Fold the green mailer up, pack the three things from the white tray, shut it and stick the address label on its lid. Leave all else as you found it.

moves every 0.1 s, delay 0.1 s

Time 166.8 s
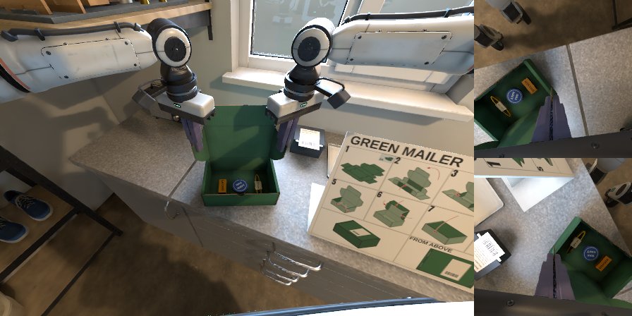C547 R533587338501600507406503467002e595513293 L473587338500600507406498535001e411520290 E495547

R488500497500532503500 L512500498499468498500
R490500499500527502500 L510500499499473498500
R492500500500520501523 L507500499500480498523
R497500500500506501500 L502500500500494500500
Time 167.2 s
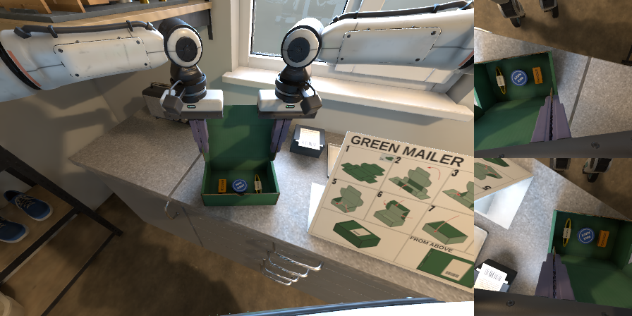C547 R528587337500600507400500507002e592512294 L477587337500600507400501494001e414520291 E495547

R504500499500491500533 L497500499500509501533
R511500495500477498500e510500495 L491501495500522501500e489499496
R516501491500468497506e516501492 L484501491500532502537
R521500489500465497500e522504489 L478500488500536503500
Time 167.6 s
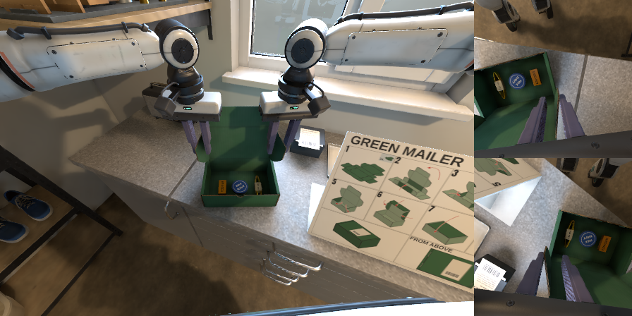C547 R531587336500600507401501484040e594513293 L474587336500600507401499516036e412520291 E495547

R526501489500464497505e526506486 L474501488500536503505
R529501493500465498500e525506485 L472501493500534502500
R528500499499467497504 L472500499499533502504
R518498510499468496500 L482498509498533504500
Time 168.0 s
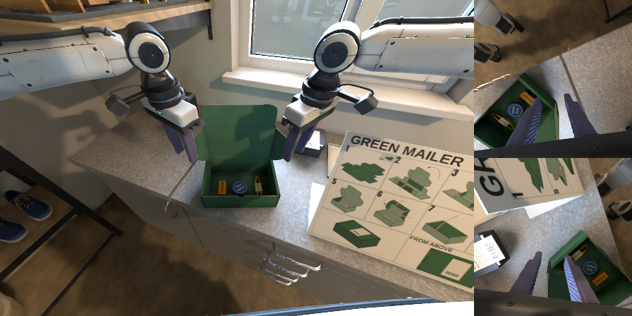C547 R543587332500600507424505436049e605515287 L463587332501600507424496565049e401521286 E495547

R506496519498468495505 L493496519498533505504
R502495523498467494500 L498495524498533505500
R501495524498467495504e483498511 L498495524498533505505e520497510
R501495524499467495500e483497510 L498495523499533505500e519496509
